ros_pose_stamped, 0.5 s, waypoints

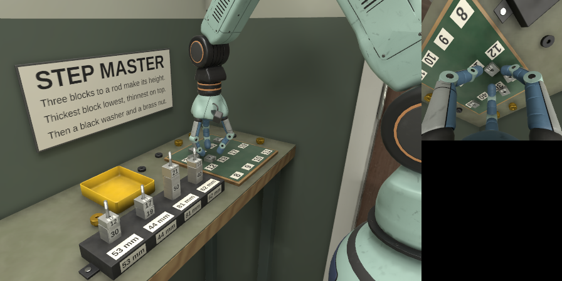R 431 -101 37, 0 0 -100, 95 30 0, 38, tips 0 -27 147, 23 14 147, -23 14 147. Base. Camera 12 482 354, 54 -75 -38, -82 -58 -1
pose: {position: {x: 0.4306, y: -0.1008, z: 0.0367}, orientation: {x: 0.590, y: 0.808, z: -0.001, w: 0.001}}
gripper: {position: 0.0378}
thumb: {thumb_x: 0.0000, thumb_y: -0.0268, thumb_z: 0.1467}
index: {index_x: 0.0233, index_y: 0.0136, index_z: 0.1467}
middle: {middle_x: -0.0233, middle_y: 0.0136, middle_z: 0.1467}
base: {forward: 0.0000, left: 0.0000, turn_left: 0.000}

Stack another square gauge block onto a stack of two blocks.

pose: {position: {x: 0.4308, y: -0.1009, z: 0.0165}, orientation: {x: 0.590, y: 0.808, z: -0.001, w: 0.001}}
gripper: {position: 0.0280}
thumb: {thumb_x: 0.0000, thumb_y: -0.0218, thumb_z: 0.1467}
index: {index_x: 0.0193, index_y: 0.0106, index_z: 0.1467}
middle: {middle_x: -0.0193, middle_y: 0.0106, middle_z: 0.1467}
base: {forward: -0.0001, left: 0.0002, turn_left: 0.000}
